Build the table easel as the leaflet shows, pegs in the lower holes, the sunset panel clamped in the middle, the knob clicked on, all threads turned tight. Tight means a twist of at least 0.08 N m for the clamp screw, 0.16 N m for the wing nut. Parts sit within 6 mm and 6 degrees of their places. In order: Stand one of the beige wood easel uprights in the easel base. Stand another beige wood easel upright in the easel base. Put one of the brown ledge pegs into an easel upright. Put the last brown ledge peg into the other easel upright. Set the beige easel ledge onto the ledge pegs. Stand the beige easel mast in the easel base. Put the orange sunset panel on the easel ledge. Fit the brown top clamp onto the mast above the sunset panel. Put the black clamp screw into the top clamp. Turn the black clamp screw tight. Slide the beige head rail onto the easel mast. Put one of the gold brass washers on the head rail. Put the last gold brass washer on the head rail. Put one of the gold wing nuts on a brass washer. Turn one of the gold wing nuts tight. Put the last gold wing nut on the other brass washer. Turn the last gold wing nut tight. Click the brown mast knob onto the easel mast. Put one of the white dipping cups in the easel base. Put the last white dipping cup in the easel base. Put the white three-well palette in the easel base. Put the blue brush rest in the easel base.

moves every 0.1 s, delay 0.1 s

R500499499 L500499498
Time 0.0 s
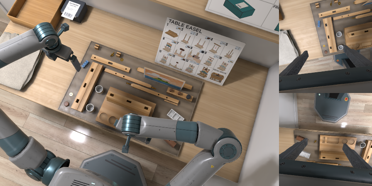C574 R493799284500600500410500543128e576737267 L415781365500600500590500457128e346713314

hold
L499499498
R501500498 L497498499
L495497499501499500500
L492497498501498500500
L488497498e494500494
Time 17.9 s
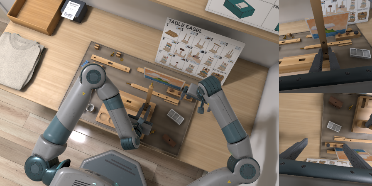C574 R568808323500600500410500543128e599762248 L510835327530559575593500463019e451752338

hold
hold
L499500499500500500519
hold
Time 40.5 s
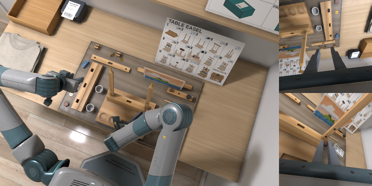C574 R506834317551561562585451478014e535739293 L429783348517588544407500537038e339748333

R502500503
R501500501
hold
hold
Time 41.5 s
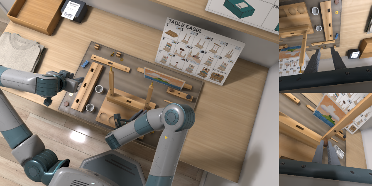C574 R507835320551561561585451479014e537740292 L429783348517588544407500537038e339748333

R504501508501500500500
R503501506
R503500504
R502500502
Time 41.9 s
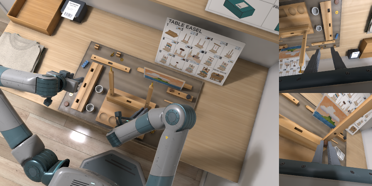C574 R508835322551561561585451479014e537739292 L429783348517588544407500537038e339748333

hold
hold
hold
R500499499500500500513
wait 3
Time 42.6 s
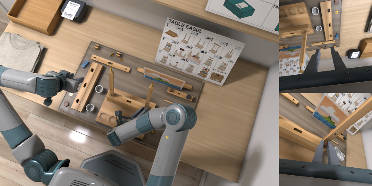C574 R508836323551561561585451479014e538740292 L429783348517588544407500537038e339748333

hold
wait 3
R499496496
R496492493
R493482489500499501500
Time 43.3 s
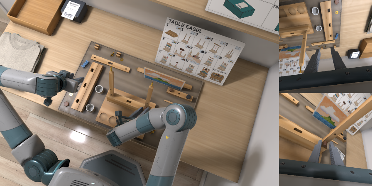C574 R508835323551561561585451479027e538739292 L429783348517588543407500537038e339748333

R492470486499499502500
R495454487498498504500e518462472
R499442489497497507500e532452457 L501498498
R504431492496496508500
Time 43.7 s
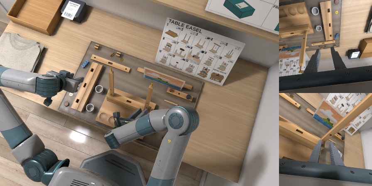C574 R506823319547564561587454481027e542729285 L429783348517588543407500537038e339748333

R510427495495495510500
R518428498495495511500
R526434502496496511512e567481429
R537453507497497510500e565498438
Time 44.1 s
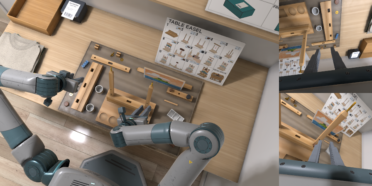C574 R509803318538571559592462487027e556718269 L429783348517588544407500537038e339748333

R545476513498499509500e561515451
R549506517499500508500e555532469
R550531520500502506500e547543485
R547550522501502504500e539550497
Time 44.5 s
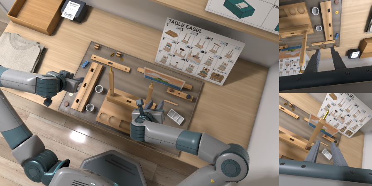C574 R523796322529576558595471490039e576720252 L429783348517588544407500537038e338748333

R542561523501503504500e532553505
R537567523501503504500e527555509
R532569524501503505500e523556510
R528570527500502506500e521557509
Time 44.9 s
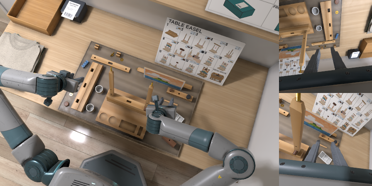C574 R536815330528578557596476487039e587736252 L429783348517588544407500537038e338748333

R524568530499500509500e518555506
R518561534496499513500e515548504
R512550535495497516500e512541502
R506535531494497516500e507530503
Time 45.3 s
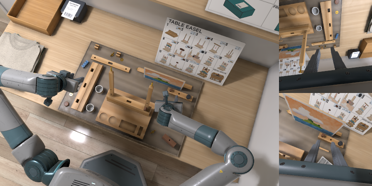C574 R544837340519582554598486487039e593753254 L429783348517588544407500537038e338748333

R501520524495497514500e504518502
R498509515497498510500
hold
hold
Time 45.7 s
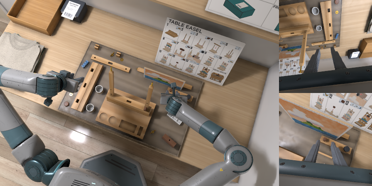C574 R544844348506587549599499490039e595760254 L429783348517588544407500537038e338748332

hold
hold
R500502501
R501506503
R501512507
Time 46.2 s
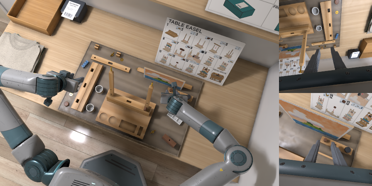C574 R544844349505587550600500490039e595761254 L429783348517588544407500537038e338748333

R501517510
R501519511
R501518510
R501513507
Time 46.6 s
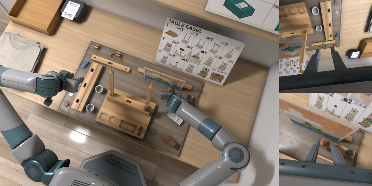C574 R545850352505587549600500490039e594764257 L429783348517588544407500537038e338748333

R500509504
R500504502
hold
hold
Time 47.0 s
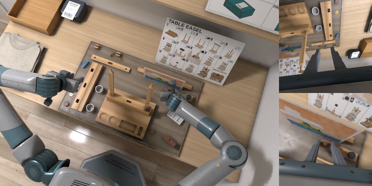C574 R545853354505587550600500490039e594767259 L429783348517588544407500537038e338748333

R500500499500500500461
hold
hold
hold
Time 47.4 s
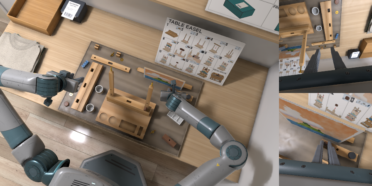C574 R545853354505587550600500490014e594767259 L429783348517588544407500537038e338748333

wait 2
R500496499
R500492499e499494500
R500484499e499488498
R500477498
R499468496501498499500
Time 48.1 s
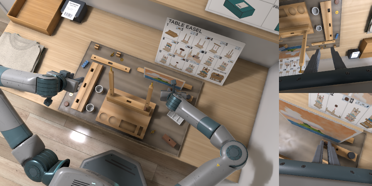C574 R545851354505587550600500490013e593765259 L429783348517588543407500537038e338748333

R498461491500497498500
R495451483500494496500e501469486
R492442474499491495500e501463481
R488435466499488493500e501456475
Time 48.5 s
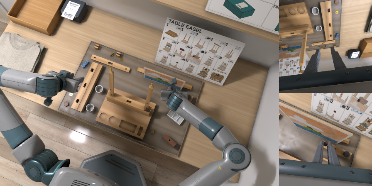C574 R544840352505586550600498493013e594758256 L429783348517588543407500537038e338748332

R485430460499485492500e500455471
R481429457499483490500e498454470
R477428456498481489500e496455470
R473430457499479488500e491456473
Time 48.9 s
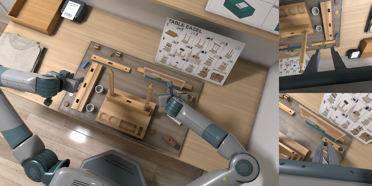C574 R540819341505586551599490508013e594744246 L429783348517588544407500537038e338748333

R467432458499477487500e488457476
R459438460500474485500e483458483
R449447463501470483500e478460492
R439464471504466480500e472464506
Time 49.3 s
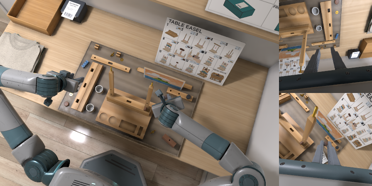C574 R530797328504585552592476531014e591730238 L429783348517588543407500537038e338748333

R431481479506463478500e466468520
R427503490509463477500e461477536
R426520499511463477500e456486550
R428536506513464477500e451497562
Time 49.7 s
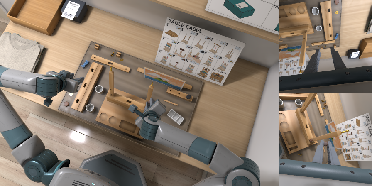C574 R510789320503581558566454560013e581718242 L429783348517588544407500537038e339748333

R431545511515466477500e446508571
R435553514516468477500e440519577
R438556515517470477500e434529579
R442557515518472477500e429538577
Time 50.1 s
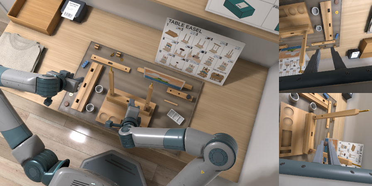C574 R488802324500571570525432569013e564718263 L429783348517588543407500537038e339748333

R446555515519474477500e425544571
R452551514518478478500e427545561
R459545512517481480500e429543548
R467538509515485483500e440537537
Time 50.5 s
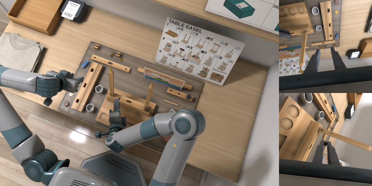C574 R470820329494557582487418556014e540730286 L429783348517588544407500537038e339748333

R474530507513488486500
R481522504510491489500e466527519
R487515502507494492500e480524513
hold
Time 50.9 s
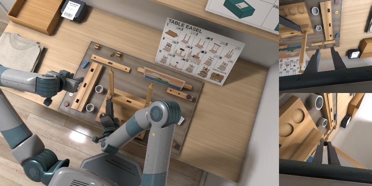C574 R460831332490545589465415539014e523741296 L429783348517588544407500537038e339748333

hold
R499500499
R500500499
hold
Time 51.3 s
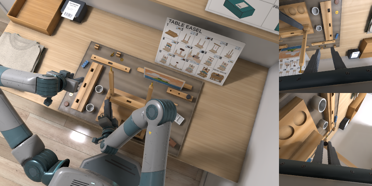C574 R458833333489543590461415536014e520745298 L429783348517588544407500537038e339748333

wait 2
R501499500
R501500501
R502500503e508505501
R503501505e515509502
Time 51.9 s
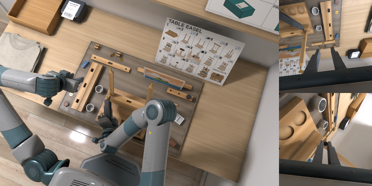C574 R458834333489543590461415536014e520745298 L429783348517588544407500537038e339748333

R504501506e519512502
R504501507e518512501
R503500505e515509501
R502500504e509505500
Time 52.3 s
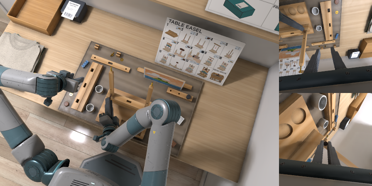C574 R460834335489543590461415536014e525748299 L429783348517588543407500537038e339748333

R502499503
R502500502
hold
hold
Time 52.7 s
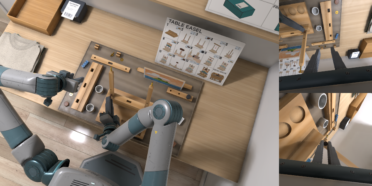C574 R460834337489543590461415536014e527750299 L429783348517588544407500537038e339748333

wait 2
R501499500
R501500501
R502500504
R503501507
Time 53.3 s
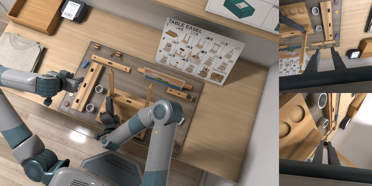C574 R460835337489543590461415536014e527750299 L429783348517588544407500537038e339748333

R504501508
R505501508
R504501506
R503500504
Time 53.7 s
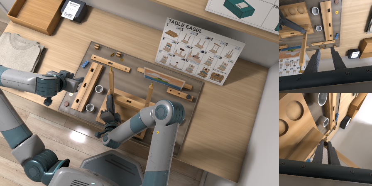C574 R461835340489543590461415536014e529750298 L429783348517588544407500537038e339748333

hold
R501499500
hold
hold
R500499499500500500510
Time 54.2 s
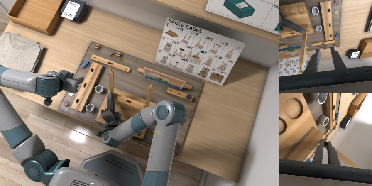C574 R462835341489543590461415536014e530750298 L429783348517588544407500537038e339748333

R500499499500500500508
hold
hold
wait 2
R501497495 L499507499498500501500
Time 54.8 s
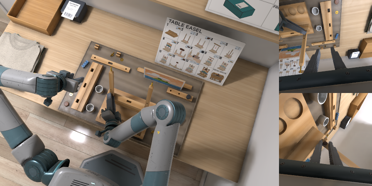C574 R462835341489543590460415536022e530750298 L429783348517588544407500537038e339748333

R503495490 L498516500496500502500
R510491482496500500500 L496534502492500503500
R519489476491500499500e521472485 L494549503488500505540
R535487470482500498500e540452468 L493563503485500506540
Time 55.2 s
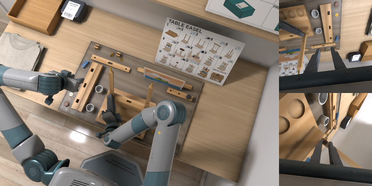C574 R463834338489545589460416537022e531749298 L428789348515591539407500537041e338750333

R549486466473500496500e555435449 L493572503484500507536
R561487462466500495500e562425431 L492575503484500506500
R565486459463500496500e555421420 L493575503485500506500
R562487456464500497500e540426419 L492571503486500505500
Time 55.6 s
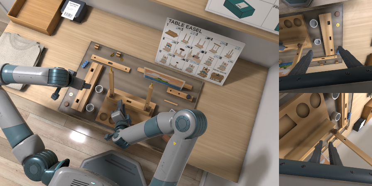C574 R479831328493568573456432559022e545732285 L426812350508597522407500537092e338760336

R557487455467500498500e524435425 L492568503488500505500
R554489454470500499500e524456434 L493565503489500504500
R555491450472501499500e544487444 L493564503490500504500
R558495444473501499500e557508450 L494558503492500503500
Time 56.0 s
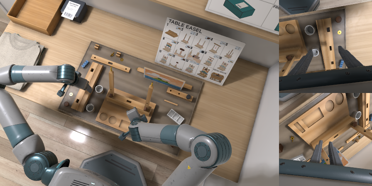C574 R498827314496590544454459579022e557711261 L423834351503600507407500537092e337770338

R561499440474500498500e568528455 L496546502494500503500
R560502439475500498500e563533458 L498530501
R558504442477499498500e557537461 L499516499498500501500
R551503450480499498500e547537468
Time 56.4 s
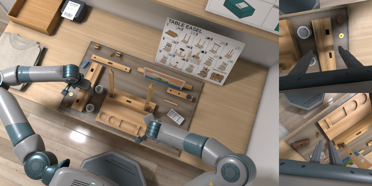C574 R517827297498598519455482587022e576715245 L422849352500600500407500537092e338777339

R540503461484500498500e534529476
R528502474488500498500
hold
R507500493
